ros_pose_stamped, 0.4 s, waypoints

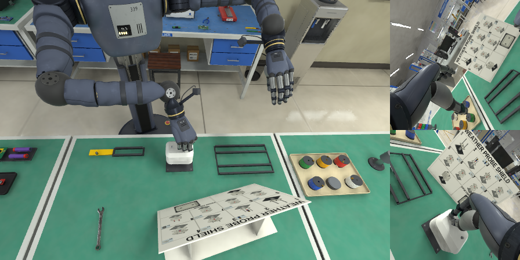R 572 48 154, 0 0 -100, 99 13 0, 0, tips 8 40 124, 23 53 126, 6 44 77, -9 40 68, -21 39 62. L 610 347 347, 42 10 -90, -77 56 -30, 92, tips 15 6 124, 21 -101 125, 4 -100 126, -12 -101 122, -27 -97 106. Camera 900 -137 763, -50 32 -80, 45 89 8
right_pose: {position: {x: 0.5723, y: 0.0478, z: 0.1537}, orientation: {x: -0.661, y: -0.750, z: -0.001, w: 0.000}}
right_gripper: {position: 0.0000}
right_thumb: {thumb_x: 0.0077, thumb_y: 0.0396, thumb_z: 0.1245}
right_index: {index_x: 0.0227, index_y: 0.0528, index_z: 0.1263}
right_middle: {middle_x: 0.0061, middle_y: 0.0444, middle_z: 0.0774}
right_ring: {ring_x: -0.0094, ring_y: 0.0403, ring_z: 0.0682}
right_little: {little_x: -0.0208, little_y: 0.0387, little_z: 0.0615}
left_pose: {position: {x: 0.6099, y: 0.3475, z: 0.3467}, orientation: {x: -0.466, y: 0.857, z: -0.060, w: 0.213}}
left_gripper: {position: 0.0918}
left_thumb: {thumb_x: 0.0146, thumb_y: 0.0064, thumb_z: 0.1243}
left_index: {index_x: 0.0210, index_y: -0.1007, index_z: 0.1251}
left_middle: {middle_x: 0.0040, middle_y: -0.1000, middle_z: 0.1256}
left_ring: {ring_x: -0.0125, ring_y: -0.1009, ring_z: 0.1216}
left_little: {little_x: -0.0270, little_y: -0.0968, little_z: 0.1061}

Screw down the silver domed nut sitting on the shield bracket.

right_pose: {position: {x: 0.5723, y: 0.0471, z: 0.1527}, orientation: {x: -0.661, y: -0.750, z: 0.000, w: 0.000}}
right_thumb: {thumb_x: 0.0175, thumb_y: 0.0460, thumb_z: 0.1222}
right_index: {index_x: 0.0192, index_y: 0.0468, index_z: 0.1231}
right_middle: {middle_x: 0.0061, middle_y: 0.0444, middle_z: 0.0765}
right_ring: {ring_x: -0.0094, ring_y: 0.0403, ring_z: 0.0674}
right_little: {little_x: -0.0206, little_y: 0.0388, little_z: 0.0611}
left_pose: {position: {x: 0.6100, y: 0.3474, z: 0.3466}, orientation: {x: -0.466, y: 0.857, z: -0.059, w: 0.213}}
left_gripper: {position: 0.0912}
left_thumb: {thumb_x: 0.0146, thumb_y: 0.0063, thumb_z: 0.1243}
left_middle: {middle_x: 0.0040, middle_y: -0.1002, middle_z: 0.1255}
left_ring: {ring_x: -0.0124, ring_y: -0.1004, ring_z: 0.1214}
left_little: {little_x: -0.0276, little_y: -0.0998, little_z: 0.1049}
